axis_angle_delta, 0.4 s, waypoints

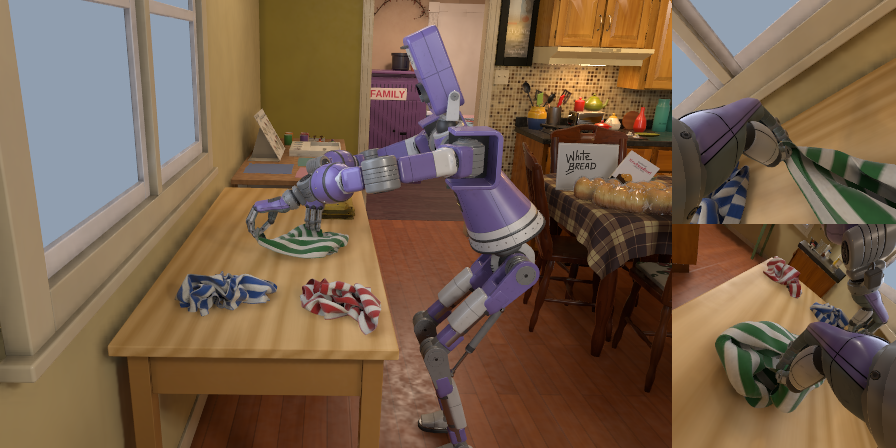R 513 -38 858, 4 4 -100, 9 100 4, 0, tips 16 43 122, 21 56 124, 4 56 124, -12 53 122. L 693 156 902, 35 1 -94, -93 -9 -35, 0, tips 15 -43 123, 21 -56 125, 4 -54 124, -12 -51 122. Base. Camera 471 1793 1450, -1 -95 -30, -100 1 2

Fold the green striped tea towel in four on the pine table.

right position: -0.3 -1.5 7.4; rotation: -0.32 -0.86 -0.40 5.8; thumb: 0.1 0.9 -0.3; index: -0.1 -0.8 -0.3; middle: 0.0 -0.2 -0.1; ring: 0.0 0.1 0.0
left position: -2.5 0.0 6.2; rotation: 0.30 -0.71 -0.63 2.1; thumb: 0.2 -1.1 -0.4; index: -0.1 1.0 -0.4; middle: 0.0 0.3 -0.1; ring: 0.0 -0.1 0.0
base: 0.0 0.0 0.0
